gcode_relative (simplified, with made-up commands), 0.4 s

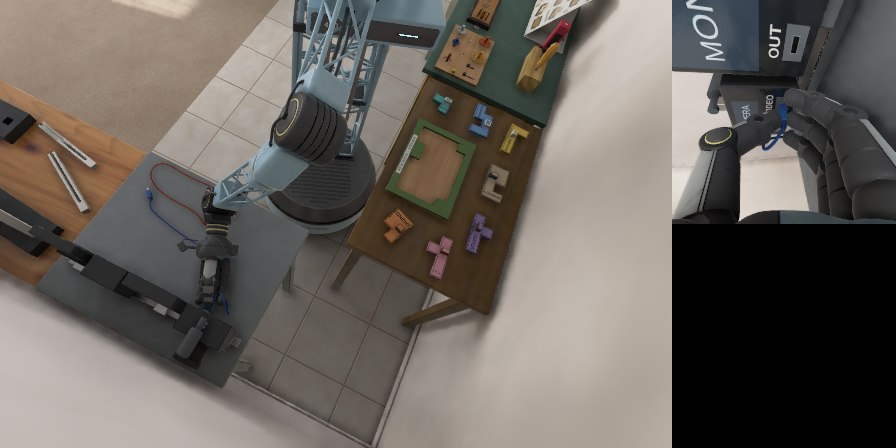R 810 -331 55, 98 0 -19, -19 -3 -98, 4, tips 0 -15 174, 30 9 177, 0 12 177, -30 10 178. Base. Camera 988 -112 1113, -37 11 -92, -3 99 13

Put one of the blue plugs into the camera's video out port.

G91 G1 X-6.5 Y2.9 Z0.2 A0.0 B0.0 C0.0 S0.0
M100 (base) 0.4 0.0 0.0
